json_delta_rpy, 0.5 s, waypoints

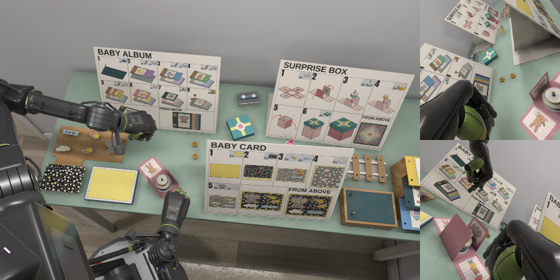R 363 132 57, 26 42 -87, 58 66 49, 0, tips 21 44 80, 18 45 123, 6 44 75, -10 40 66, -22 38 59. L 368 335 125, -2 2 -100, -100 7 3, 0, tips 21 -44 80, 17 -47 124, 6 -44 74, -10 -40 66, -23 -38 59. Base. Camera 328 -180 1147, 20 37 -91, 88 -47 0

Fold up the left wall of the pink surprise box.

{"right": {"position": {"x": -0.1, "y": 0.0, "z": -0.1}, "thumb": {"thumb_x": 0.4, "thumb_y": 0.6, "thumb_z": 0.2}, "index": {"index_x": -0.3, "index_y": 1.6, "index_z": 0.1}, "middle": {"middle_x": 0.4, "middle_y": -0.1, "middle_z": 0.7}, "ring": {"ring_x": 0.0, "ring_y": -0.4, "ring_z": 0.1}, "little": {"little_x": 0.0, "little_y": 0.0, "little_z": -0.1}}, "left": {"position": {"x": -48.5, "y": -3.1, "z": -53.5}, "rotation": {"roll": -2.9, "pitch": 5.3, "yaw": 27.5}, "thumb": {"thumb_x": 0.5, "thumb_y": -0.1, "thumb_z": 0.2}, "index": {"index_x": -0.2, "index_y": -0.7, "index_z": 1.1}, "middle": {"middle_x": 0.0, "middle_y": 0.0, "middle_z": -0.1}, "ring": {"ring_x": 0.0, "ring_y": 0.0, "ring_z": 0.7}, "little": {"little_x": 0.0, "little_y": 0.0, "little_z": -0.1}}}
